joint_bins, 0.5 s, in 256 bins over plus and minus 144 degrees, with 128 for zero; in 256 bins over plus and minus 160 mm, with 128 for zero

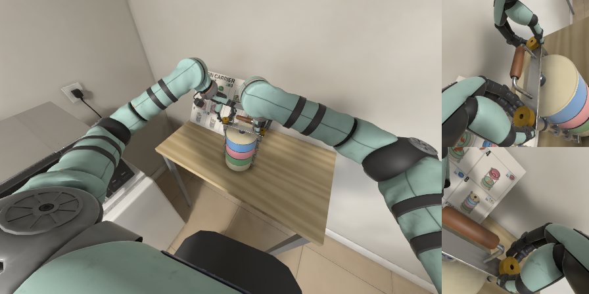R joints 84 18 -62 87 97 -138 150, 501 31 235, 1 0 -100, 92 -40 1, 24, tips 12 21 104, 20 57 105, 5 60 105. L joints 55 51 -31 96 107 -92 16, 520 174 234, 1 0 -100, -56 83 0, 24, tips 14 -21 105, 20 -60 106, 5 -57 105. Torso joints 355. Base. Head 20 47. Camera 86 29 593, 61 23 -76, 34 -94 -1

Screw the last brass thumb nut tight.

128 128 128 128 128 128 128 94 128 126 128 128 130 128 128 128 128 128 128 128 128 128 128 128 100 127 131 128 128 127 128 128 125 128 128 128 128 128 128 128
